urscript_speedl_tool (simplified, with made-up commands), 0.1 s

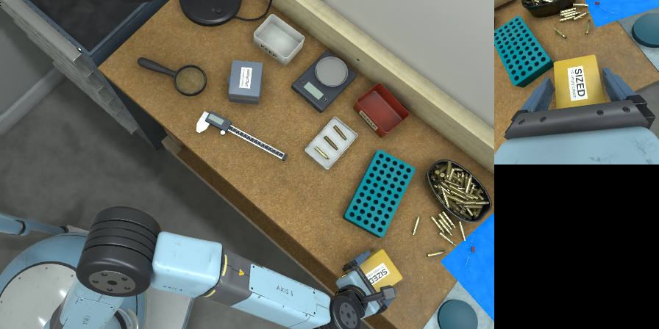R 319 1051 -6, 63 67 39, 53 0 -85, 94. Camera 1110, 1 97 25, 100 -1 0

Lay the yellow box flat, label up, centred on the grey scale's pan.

speedl(in_tool([-0.006, 0.002, 0.001, 0.00, 0.00, 0.00]), a=5)
rq_move(16)
